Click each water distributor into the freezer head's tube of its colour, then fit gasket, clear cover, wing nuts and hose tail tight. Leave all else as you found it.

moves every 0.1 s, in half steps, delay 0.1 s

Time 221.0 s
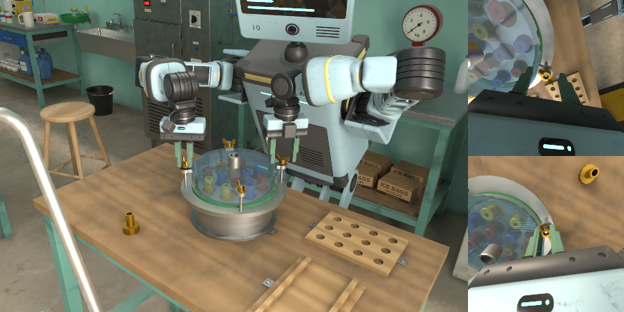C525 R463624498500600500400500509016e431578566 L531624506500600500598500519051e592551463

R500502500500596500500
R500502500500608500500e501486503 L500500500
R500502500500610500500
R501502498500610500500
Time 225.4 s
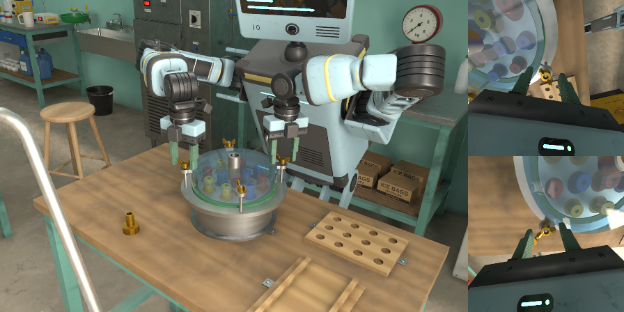C525 R463624498500600500591500459050e434567568 L531624506500600500594500535051e592549463

R502500501500396500500 L500500500500492500500
R500502500500396500500 L500500500500492500500
R500500500500394500500 L500500500500492500500
R500500500500394500500 L500500500500492500500
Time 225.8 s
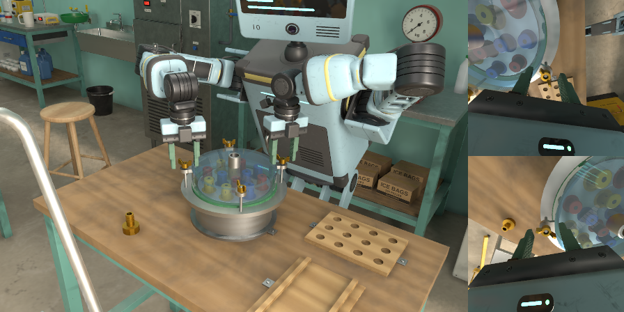C525 R463624498500600500594500535050e433570568 L531624506500600500592500540051e592549464

R502500501500396500500e499510497 L500500500500492500500
R500500500500396500500 L500500500500492500500
R500500500500396500500 L500500500500492500500
R500500500500396500500 L500500500500490500500
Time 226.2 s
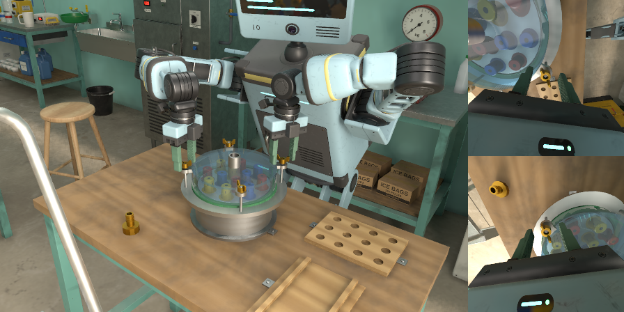C525 R463624498500600500541500591050e432573567 L531624506500600500589500546051e592548464

R500500500500394500500e497508501 L500500500500492500500
R500500500500394500500 L500500500500492500500
R500500500500396500500 L500500500500492500500
R500500500500396500500 L498500499500492500500
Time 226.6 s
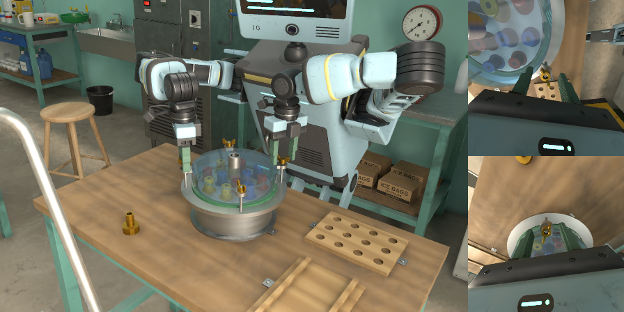C525 R463624498500600500465500594050e432575567 L531624506500600500586500551051e592548464

R502502501501396498500e497508501 L498500499500492500500
R500500500500396500500 L500500500500492500500e501494504
R500500500500396500500 L502500501500492500500
R502498501498402499500 L500498500500492500500
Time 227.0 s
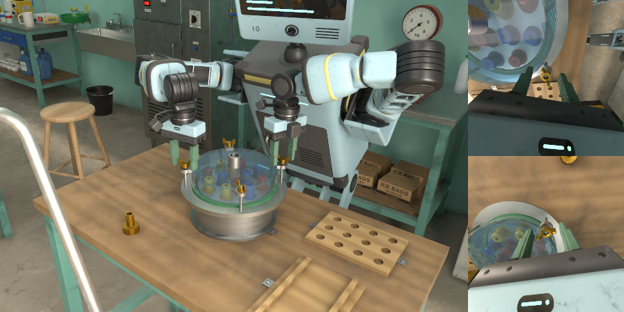C525 R463624498500600500410500543050e431577567 L530624506500600500583501556051e592548465

R500504500500438500500
R498500499500478500500 L500500500500498500500
hold
R502500501500500500460 L500500500500500500460
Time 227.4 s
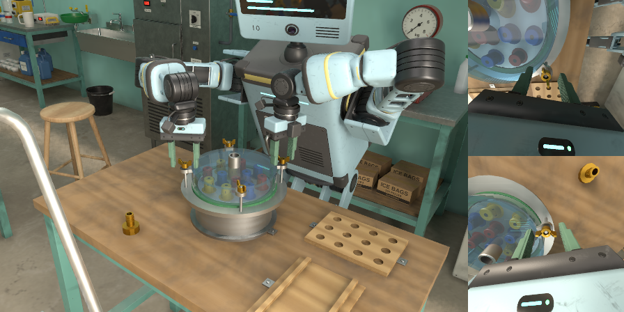C525 R463624498500600500400500507050e431579566 L531624506500600500581501559051e592547465

R502500501500500500460 L500500500500500500460
R500500500500500500467 L500500500500500500464
hold
hold
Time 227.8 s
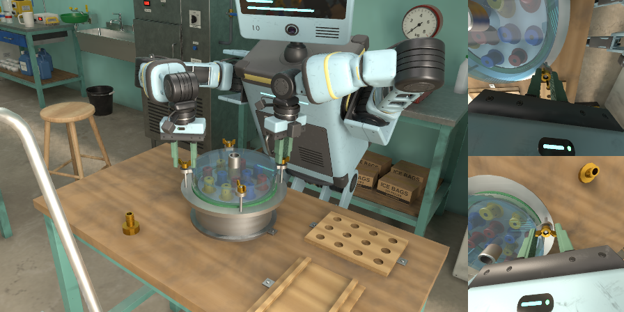C525 R463624498500600500400500507036e431579566 L530624506500600500581501559018e592547465

hold
R501500498500508500500 L500500500500508500500
R501500498500544500500 L500500500500546500500
R501500498500584500500 L500500500500588500500
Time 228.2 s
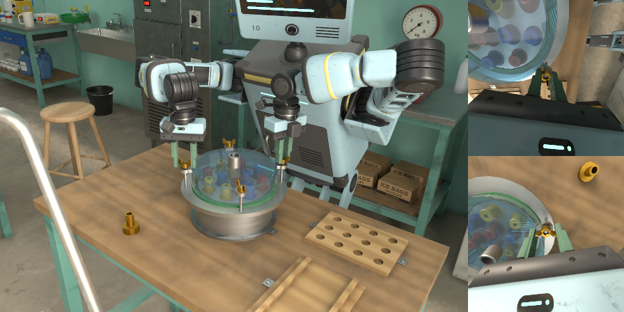C525 R463624498500600500401500513036e431579566 L530624506500600500584500554017e592547465

R501500498500604500500 L500500500500608500500e495528484
R501500498500606500500 L500500500499610502500
R501500498500606500500e501486503 L500500500499612502500
R501500498500608500500 L498500499497612501500e496526486
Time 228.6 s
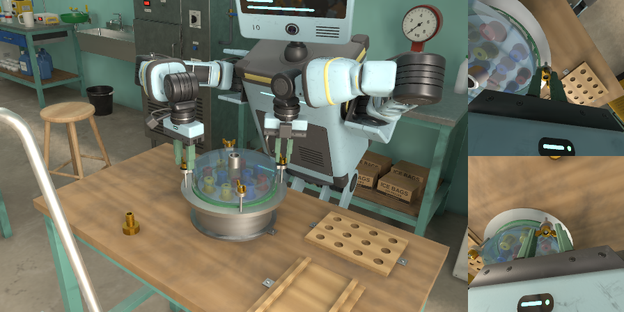C525 R463624498500600500436500577036e431577567 L531624506500600500598500479017e592553461

R501500498500608500500 L498500499499612502500
R501500498500608500500 L498500499499612502500
R501500498500608500500 L498500499499612502500e497526489
R501500498501606498500 L498500499499612502500
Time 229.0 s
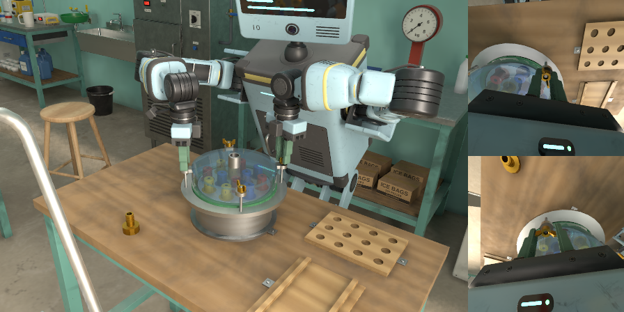C525 R463624498500600500510500599036e432575567 L531624506500600500550500413017e591560458

R501500498501606498500 L497500501499612502500
R501500498500608500500e504484499 L497500501499612502500e497524491
R501500498501608498500 L497500501499612502500
R501500498501608498500 L497500501499612502500e496522492
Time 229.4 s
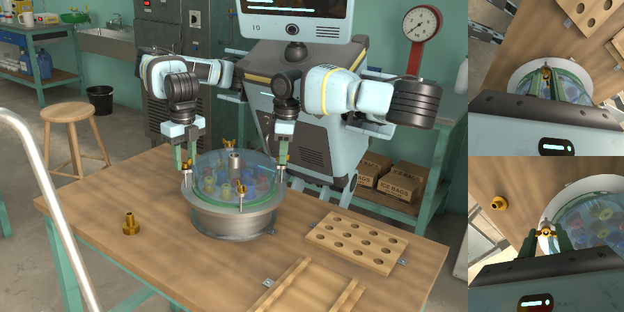C525 R464624498500600500578500562036e432572568 L531624506500600499469500405017e590565456

R501500498501606498500 L497500501501612503500
R501500498501606498500 L497500503501612503500e495520496
R501500498501608498500e507482498 L499500504499612502500
R501500498500608500500 L499500504499614502500
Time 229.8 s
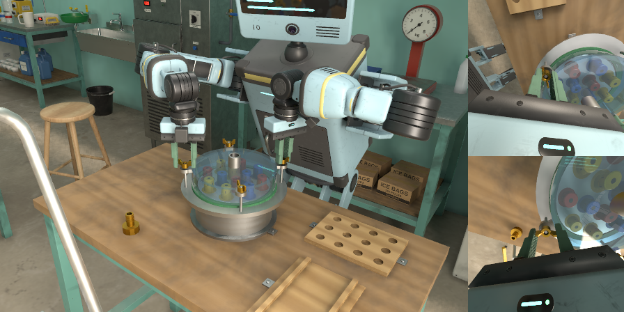C525 R464624498500600500599500488036e433570568 L531624506500600499409500458017e589570455

R501500498500608500500 L499500504502614501500
R501500498500606500500 L499500504502612501500
R501500498500606500500 L501500503500612500500e495520496
R501500498500608500500 L501500503500612500500
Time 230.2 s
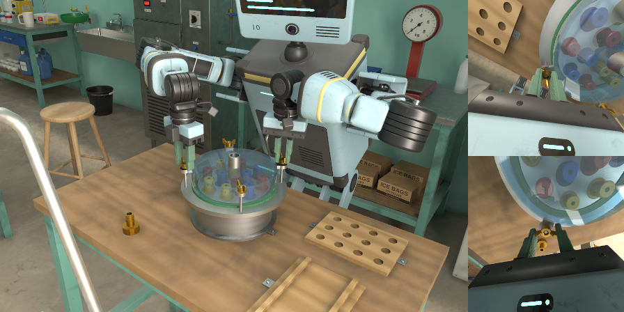C525 R464624498500600500561500421036e434566568 L530624506500600499408500539017e587576454

R501500498500608500500e508480502 L501500503500612500500
R501498498500608500500 L501502503500612500500e492522498
R501498498500606500500 L501502503500612500500
R501498498500606500500 L501502503500612500500e497518497
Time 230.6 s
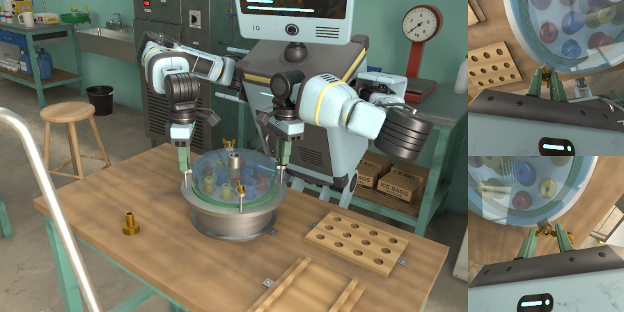C525 R464624498500600500486500401036e435562568 L530624506500600500467500594017e586580453

R501498498500608500500 L502502501500614500500
R501498498500600500515 L502502501500606500534
R499498497500562500500 L502502501500566500500
R501498498500524500500 L502500501500524500500
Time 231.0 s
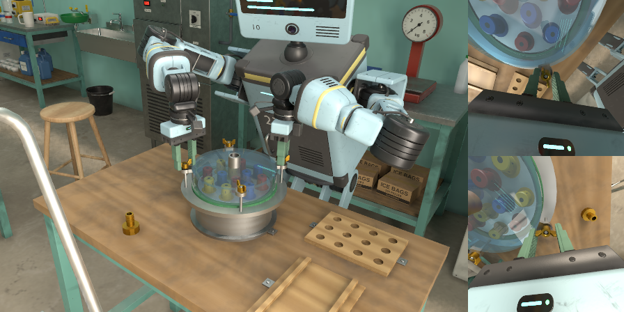C525 R464624498500600500423500436043e437558569 L530624506500600500543500590032e585585453

hold
hold
hold
hold
R498500499500458500500 L500500500500456500500e504484501
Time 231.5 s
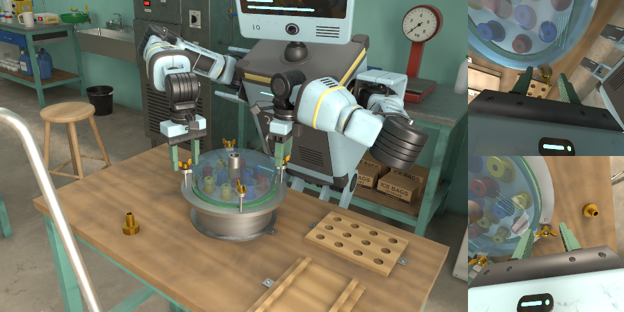C525 R464624498500600500420500439051e438558568 L531624506500600500547500588051e585585453

R498500499500416500500e493512502 L500500500500412500500
R500502500500402500500 L500500500500394500500
R502502501500402500500 L500500500500392500500
R500500500500400500500 L500500500500392500500e506478502
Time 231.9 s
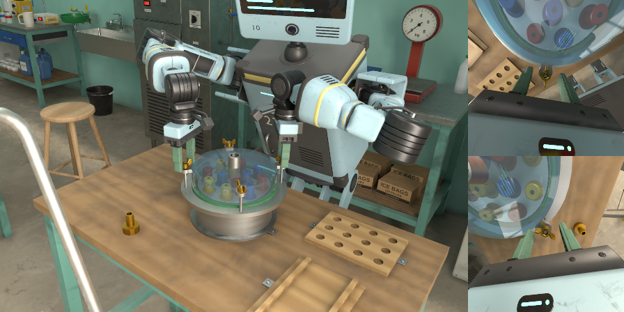C525 R464624498500600500466500406051e437560568 L531624506500600500487500599051e586582453

R500500500500400500500 L500500500502392501500
R500500500500400500500 L500498500502392501500
R500500500500400500500e494514500 L500500500501392498500e504478501
R500500500500400500500 L498500499501394498500
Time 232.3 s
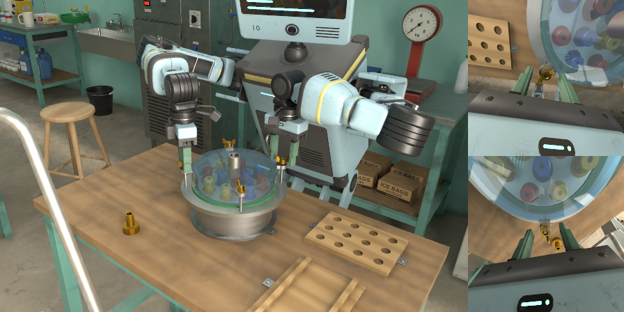C525 R464624498500600500539500408051e435564568 L531624506500600500419500559051e587578453

R500500500500400500500 L498500499500394500500
R500502500500402500500 L500500500502392501500e509476505
R500500500500402500500 L500500500502392501500
R500500500500400500500e496512501 L500500500500392500500
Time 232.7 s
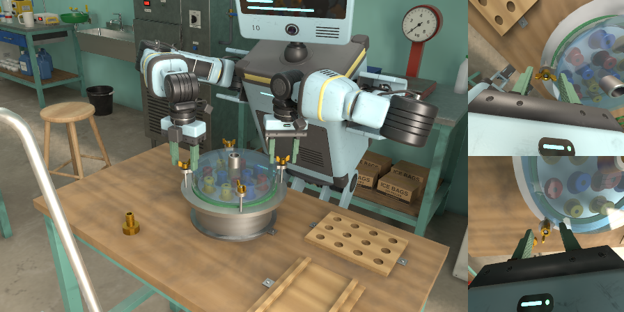C525 R464624498500600500591500458051e434568568 L530624506500600500401500484051e588573454

R500500500500400500500 L500500500501394498500
R500500500501400498500 L500498500500394500500
R500502500501400498500e496510501 L500500500500392500500e506476506
R500500500498400499500 L500500500502392501500
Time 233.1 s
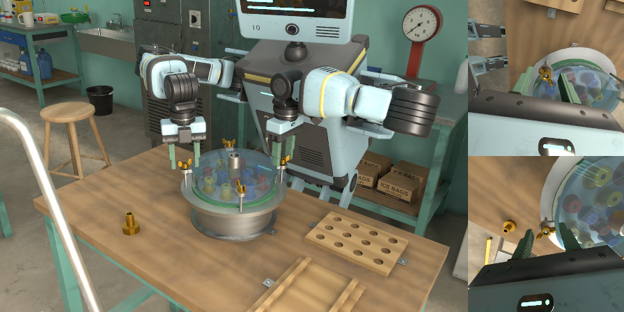C525 R463624498500600501595500531051e433571567 L531624506500600499443499418051e589569455

R500500500498400499500 L500500500502392501500e505474510
R500500500500400500500 L500500500501394498500
R500500500500402500500 L500500500501394498500
R500500500500402500500 L500500500500392500500e505472510
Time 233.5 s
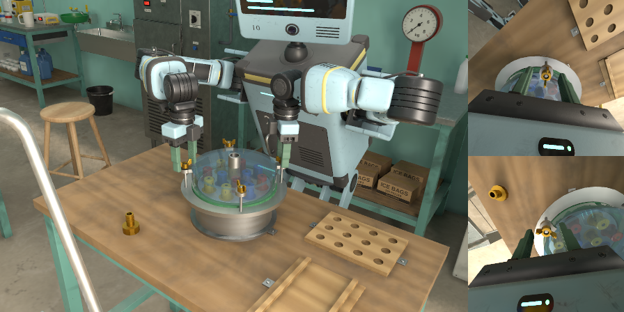C525 R464624498500600500549500587051e432573567 L531624506500600500519500402051e590563457

R500500500500400500500 L500498500500392500500
R500500500500400500500 L499498502500394500500
R500500500500400500500e498506499 L499500502502394501500e505474512
R500500500500400500500 L500500500502392501500
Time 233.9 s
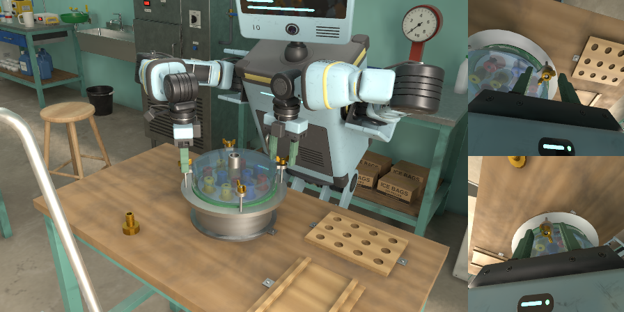C525 R463624498500600500477500597051e432576567 L530624506500600500584500445051e591558459

R502500501500400500500 L500500500501392498500
R502502501500400500500 L500500500501392498500e501470515
R500500500498408499500 L500500500500400500500
R498500499500442500500 L500500500500438500500
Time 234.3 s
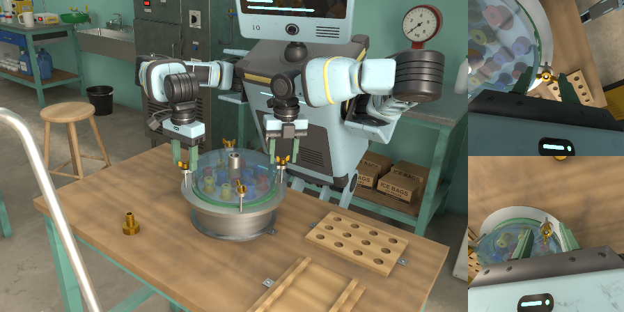C525 R464624498500600500418500557051e432578566 L530624506500600500598500522051e592552462

L500500500502478501500
R501500498500496500500
R500500500500500500460 L500500500500500500460
R500500500500502500460 L500500500500500500460
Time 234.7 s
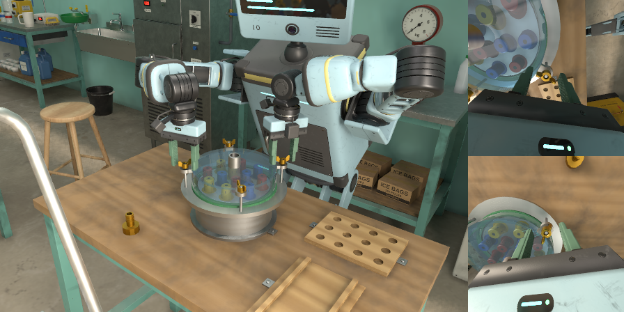C525 R463624498500600500409500541051e431579566 L530624506499600500592501539051e592550463

R500500500500502500463 L500500500500500500461
hold
hold
hold
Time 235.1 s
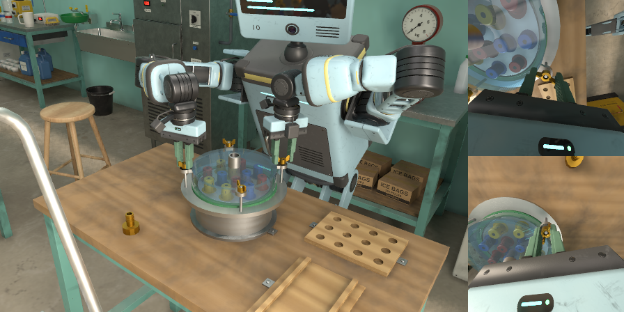C525 R463624498500600500409500542017e431579566 L531624506500600500592500540036e592550463

R500500500500506500500 L500500500500508500500
R500500500500540500500 L500500500500546500500
R500500500500578500500e501488503 L500500500498588499500e497518489
R502500501500596500500 L500500500498606499500
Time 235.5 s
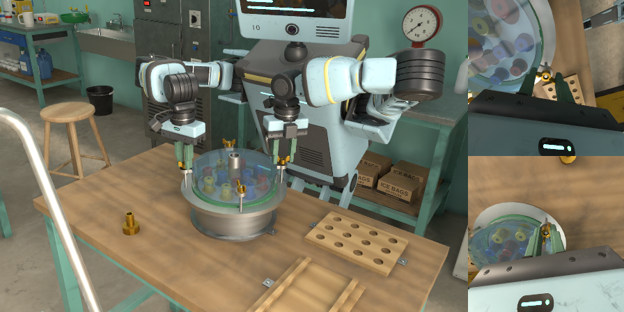C525 R463624498500600500420500559017e431578566 L531624506500600500598500517036e592551462

R502500501500598500500 L500500500499610502500
R502500501500598500500 L500500500499610502500
R503500499500600500500e501486503 L498500499497610501500e495522490
R503500499500600500500 L498500499499612502500
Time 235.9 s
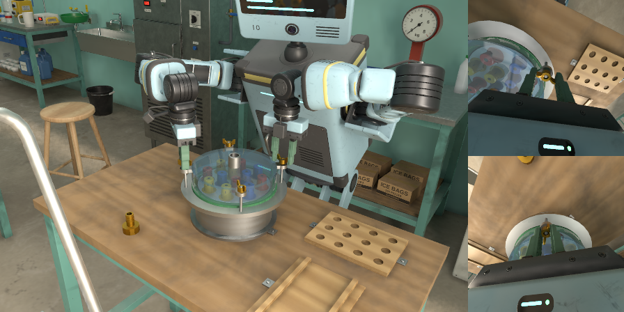C525 R463624498500600500480500598017e432576567 L531624506500600500580500440036e591558459

R503500499500600500500 L498500499499612502500
R503500499500600500500 L498500499499610502500e494524492
R503500499500600500500 L497500501499610502500
R501500496500598500500 L497500501499612502500
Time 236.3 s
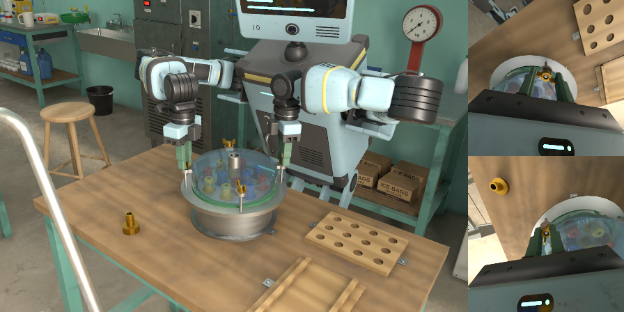C525 R463624498500600500552500585016e432574567 L531624506501600500510500401036e590563457

R501500496500598500500 L497500501499612502500e496522492
R501500496498600499500e504484501 L497500501499610502500
R501500496498600499500 L497500501499610502500
R499500496500600500500 L499500502501612503500
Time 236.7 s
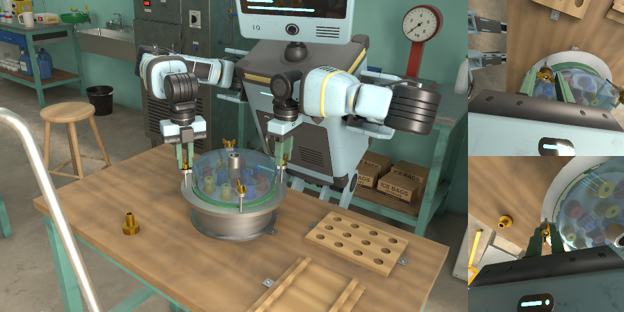C525 R463624498500600501596500528016e432571568 L531624506501600500434500425036e589568456

R499500496500600500500 L499500502501612503500e497522495
R499500496497600501500e506480502 L499500504501610503500
R499500496497600501500 L499500504499610502500
R497500495500600500500 L499500502501612503500
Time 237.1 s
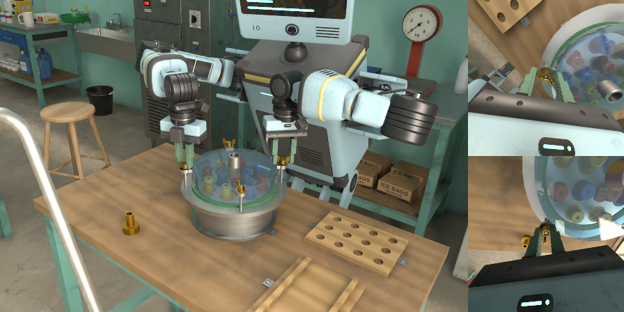C525 R464624498500600501590500456016e433568568 L531624506501600500400501497036e588573454

R497500495500600500500 L501500503501612503500e499522496
R497500497499600502500 L501500503501612503500
R497500497499600502500 L501500503501612503500
R497500497499600502500 L501500503501610503500e496520499
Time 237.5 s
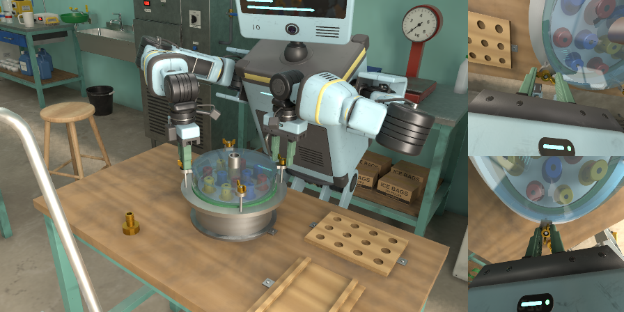C525 R464625498501600500537500407016e434565568 L530624506500600499430501572036e587578454

R497500497499600502500 L501502503502610501500
R497500497501600503500 L501502503502612501500
R496500499501600503500e513476500 L502502501502612501500e498520499
R496500499499600502500 L502502501500612500500
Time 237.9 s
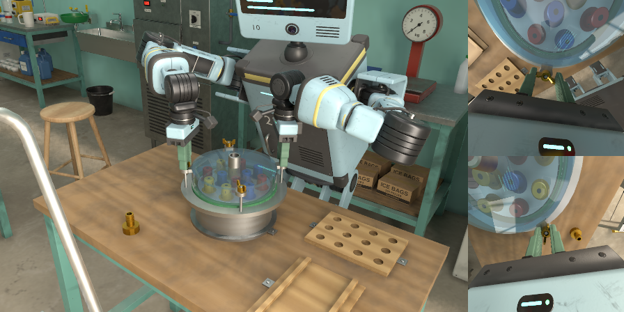C525 R464625498501600500464500407016e435562568 L530624506500600499505501600036e585583453

R496500499500592500534 L502502501500604500515
R496500499502558501500 L502502501500564500500
L502500501500524500500
R500500500499504502500
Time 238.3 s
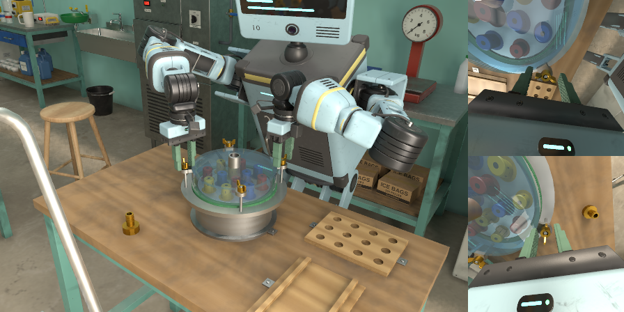C525 R464625498501600501422501438039e437558569 L530625506500600500560500580051e584586453

L500500500
hold
hold
hold
R500498500500456500500 L500500500500464500500e507488498
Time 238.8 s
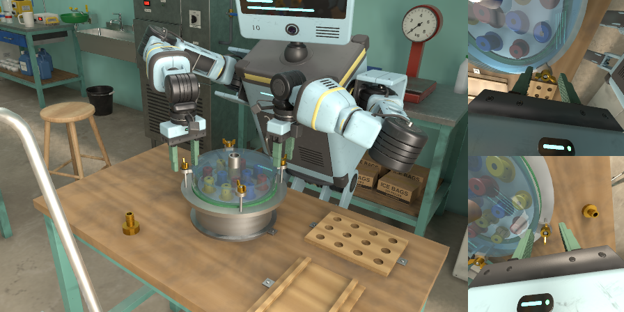C525 R464625498500600500421500438050e437558569 L531625506500600500561500579051e584586453

R500498500500414500500 L500500500500428500500
R500500500500398500500 L500500500500416500500
R500502500500396500500 L500500500502416501500
R500500500500396500500e494514500 L500500500502414501500e508484501
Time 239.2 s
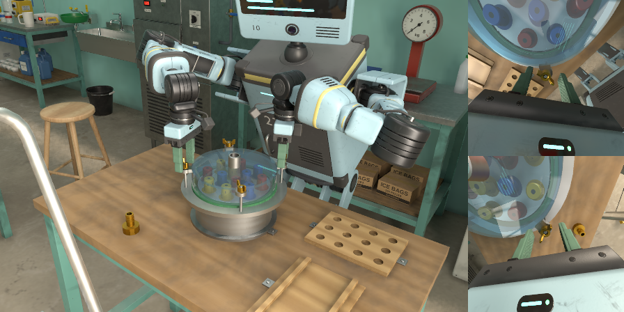C525 R464624498500600500470500405050e436561569 L530625506500600500516501599051e585584453

R500500500500396500500 L500500500501414498500
R500500500500396500500 L500498500501414498500
R500500500500396500500 L498500499500414500500e506480502
R500498500500396500500 L498500499500414500500
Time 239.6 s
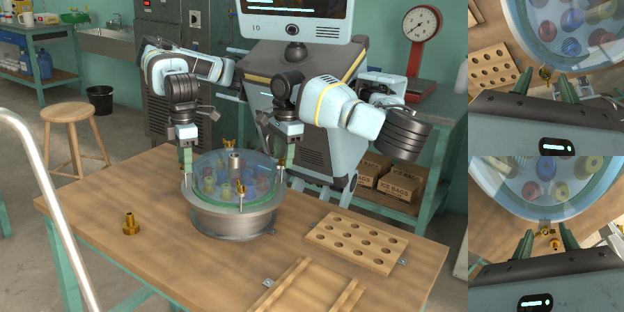C525 R463624498500600500545500411050e434565568 L531625506500600500454500589051e586581453

R500500500500396500500 L500500500500414500500
R500502500500398500500 L500500500502414501500
R500500500500398500500e496510501 L500500500502414501500e504482499
R500500500500396500500 L500500500500416500500
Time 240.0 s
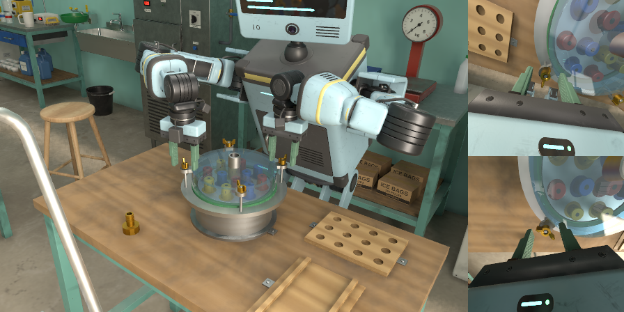C525 R463624498500600500595500467050e433569568 L530625506500600500410500543051e587577454

R500498500500396500500 L500498500500416500500
R500500500498396499500 L499500502501414498500e506478502
R500500500498396499500 L500500500501414498500
R502500501500396500500 L500500500500414500500
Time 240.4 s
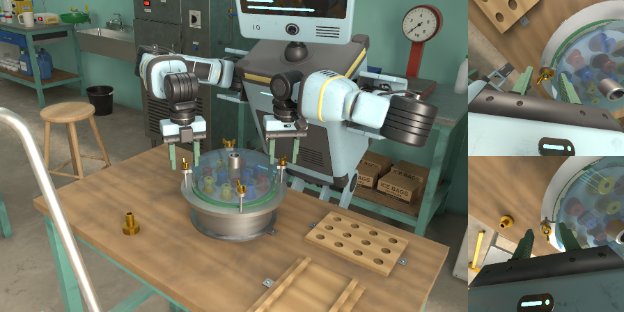C525 R463624498500600500590500543050e432571568 L530625506500600500402500481051e588573454

R500500500500404500500 L500500500500420500500
R500500500500440500500 L500500500502450501500
R500500500500478500500
L500500500500498500500
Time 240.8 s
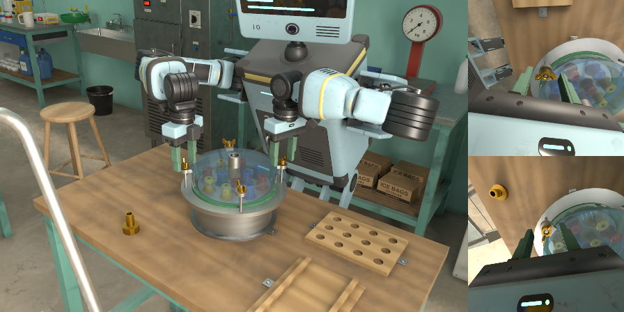C525 R463624498500600500554500584050e432574567 L530625506500600500421500439051e588571455

R500500500500500500460 L500500500500500500460
R500500500500500500460 L500500500500500500460
R500500500500500500461 L500500500500500500465
hold
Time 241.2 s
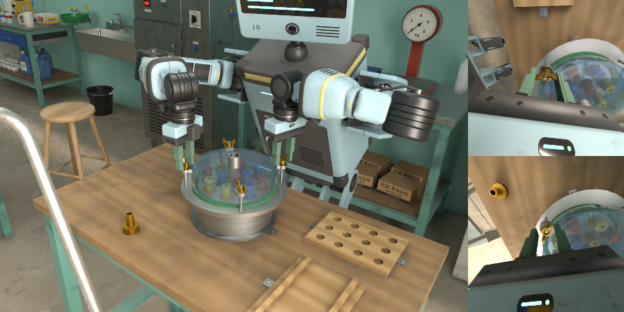C525 R463624498500600500553500585025e432574567 L530625506500600500421500439037e589571455

hold
hold
R499500497500508500500e500494500 L500500500500506500500
R499500497500544500500e502488501 L500500500498534499500e498500499
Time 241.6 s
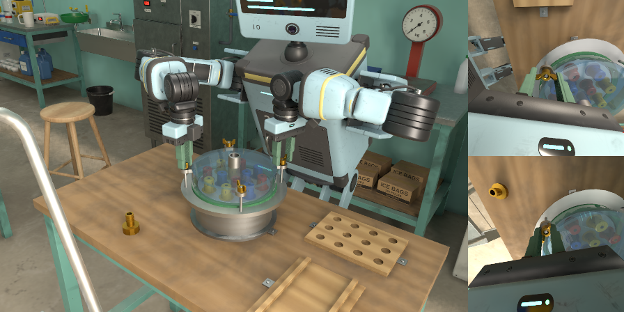C525 R464624498500600500554500584017e432574567 L530625506500600500421500439036e589571455

R499500497500582500500 L500500500497564501500
R498500499500600500500 L498500499499580502500
R498500499500604500500 L498500499499582502500
R499500497500606500500e506480502 L498500499499582502500e497512495
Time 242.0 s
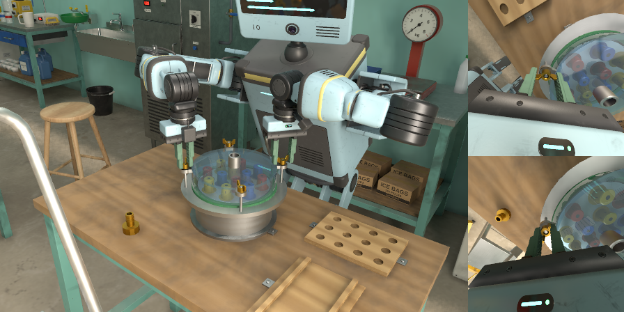C525 R464624498500600500591500540017e432572568 L530625506500600500402500482036e588573454

R499500497500604500500 L498500499499582502500
R499500497500604500500 L498500499499582502500
R499500497500604500500 L498500499499582502500e497516497
R499500497500604500500 L498500499499582502500
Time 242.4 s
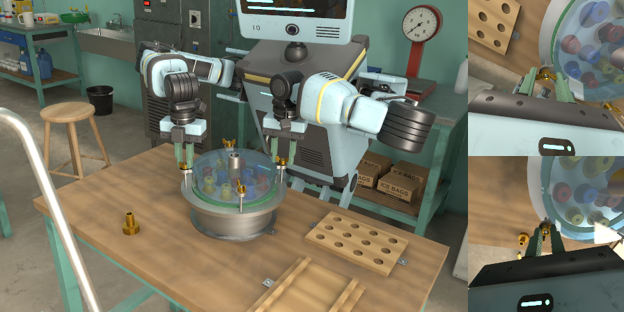C525 R464624498500600500594500465017e433569568 L531625506501600500409501542036e587576454

R499500497500606500500 L498500499499582502500e499512497
R499500497500606500500 L498500499501582503500
R499500497500604500500 L498500499501582503500
R499500497500604500500e508480501 L498500499501582503500e498514499
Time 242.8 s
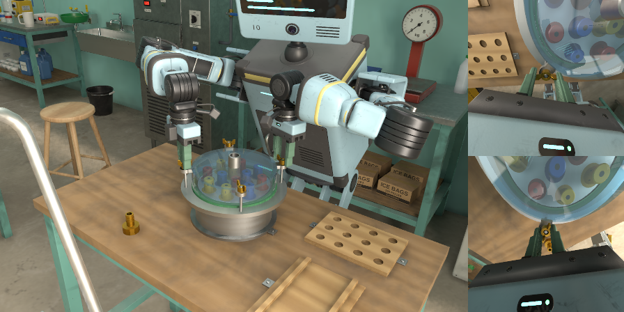C525 R464624498500600500543500410017e434566568 L531625506501600499449501586036e586579453

R499500497500604500500 L496500501501582503500
R499500497500604500500 L496500501501582503500
R499500497500606500500 L497500501501582503500
R499500497500606500500 L497500501501582503500e501512498
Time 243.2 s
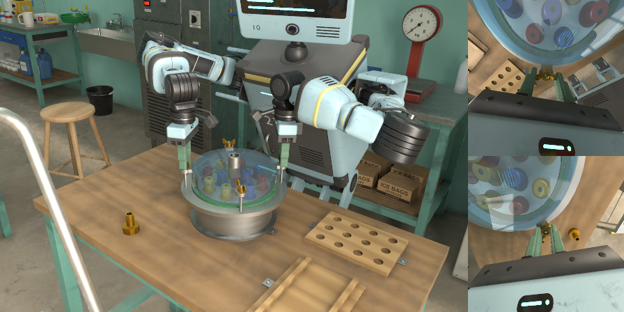C525 R464624498500600500468500405017e435562569 L531625506501600499508501600036e585583453

R499500497500598500534e513476500 L497500501501576503515
R499500497500562500500 L497500501502548501500
L497500501502518501500
hold
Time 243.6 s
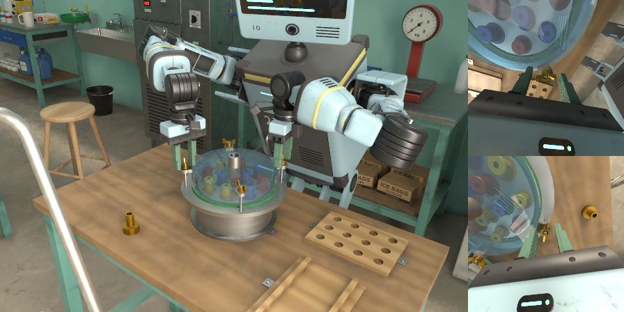C525 R464624498500600500422500437041e437558569 L530625506500600500550500587051e584585453

hold
hold
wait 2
R500500500500454500500 L500500500500466500500
R500500500500408500500 L500500500500432500500
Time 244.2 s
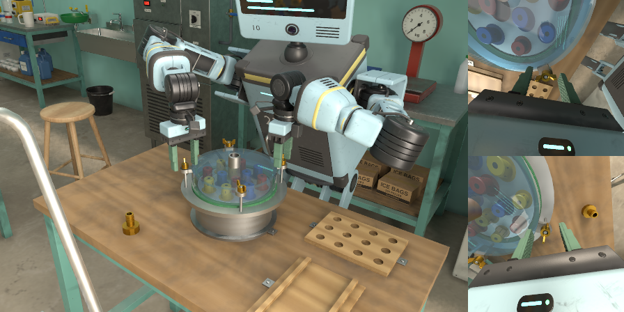C525 R463624498500600500422500437051e437558569 L530625506500600500550500586051e585585453

R500500500500390500500 L500500500500420500500
R500502500500390500500 L500500500501418498500e504482501
R502502501500390500500 L500500500501418498500
R502500501500388500500 L500500500500418500500
